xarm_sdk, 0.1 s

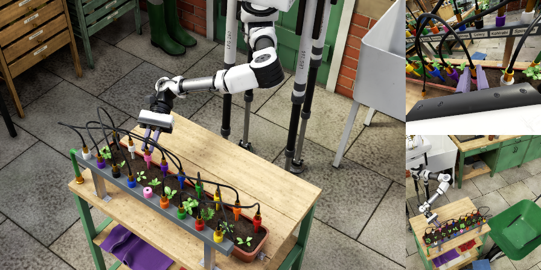R 815 -146 986, 93 16 -34, 17 -99 1, 14. Base. Camera 1743 504 2199, -63 -30 -72, -43 90 -1
arm.set_servo_cartesian([815.0, -145.8, 986.3, 178.6, -70.1, 11.1])
arm.set_gripper_position(112)
base.move(0.0, 0.0, 0.0)

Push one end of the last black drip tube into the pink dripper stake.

arm.set_servo_cartesian([816.2, -144.8, 969.5, 179.7, -67.8, 10.0])
arm.set_gripper_position(3)
